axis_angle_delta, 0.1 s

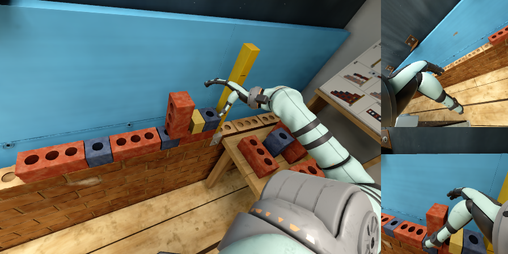R 374 -479 910, 49 57 -66, 86 -45 24, 81, tips 12 -20 98, 18 99 98, 4 100 99. L 318 457 1120, 0 0 -100, -100 0 0, 81, tips 13 10 103, 18 -89 104, 3 -90 105. Base. Head -49 38. Camera 187 -65 1243, 33 -59 -73, -73 -66 20

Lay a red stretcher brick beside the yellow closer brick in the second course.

right position: -1.2 -0.7 -0.9; rotation: 0.29 0.93 -0.21 7.2; thumb: 0.0 0.0 0.0
left position: 0.0 0.0 0.0
base: 0.0 0.0 0.0
